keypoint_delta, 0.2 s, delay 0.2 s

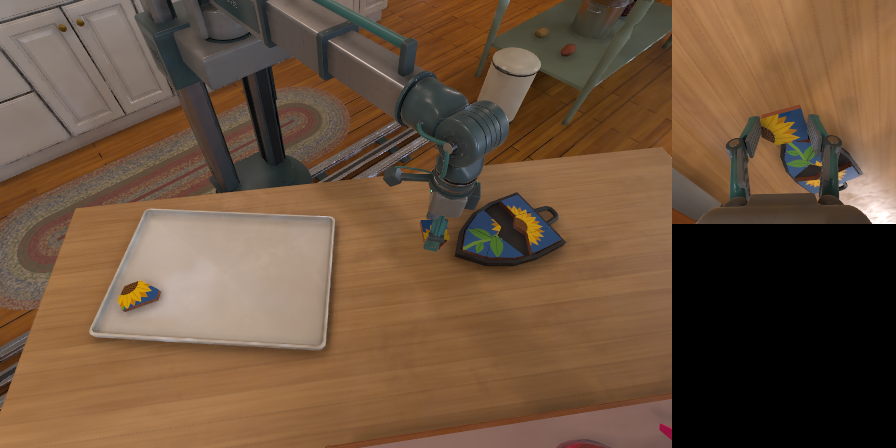R 177 545 363, -1 100 0, 23 1 97, 59. Camera 627, -1 82 57, 100 1 0

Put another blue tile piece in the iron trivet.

R620512552532501511474499494
